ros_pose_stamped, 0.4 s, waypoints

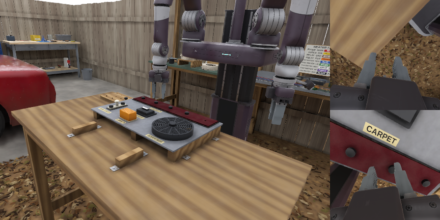R 312 -182 107, 0 0 -100, 59 -81 0, 36. L 246 345 132, 0 0 -100, -85 -53 0, 35. Base. Camera 1048 528 413, -70 -63 -35, -68 73 5
right_pose: {position: {x: 0.3116, y: -0.1818, z: 0.1075}, orientation: {x: -0.950, y: -0.312, z: 0.002, w: 0.001}}
right_gripper: {position: 0.0355}
left_pose: {position: {x: 0.2461, y: 0.3454, z: 0.1324}, orientation: {x: -0.873, y: 0.487, z: -0.001, w: 0.001}}
left_gripper: {position: 0.0345}
base: {forward: 0.0000, left: 0.0000, turn_left: 0.000}

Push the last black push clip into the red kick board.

right_pose: {position: {x: 0.3156, y: -0.3461, z: 0.1005}, orientation: {x: -0.933, y: -0.359, z: 0.001, w: -0.001}}
left_pose: {position: {x: 0.2470, y: 0.3449, z: 0.1324}, orientation: {x: -0.873, y: 0.487, z: -0.001, w: 0.002}}
base: {forward: -0.0001, left: 0.0000, turn_left: 0.000}
